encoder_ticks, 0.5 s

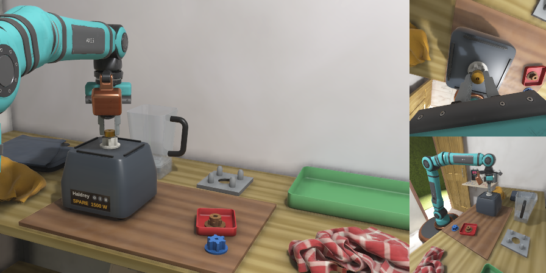R joints 9 6 89 0 85 163, 711 -108 214, 0 0 -100, 12 -99 0, 27. Camera -452 -322 539, 96 -3 -28, -2 -100 3
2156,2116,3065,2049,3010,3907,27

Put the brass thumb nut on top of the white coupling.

2156,2116,3065,2048,3011,3583,37
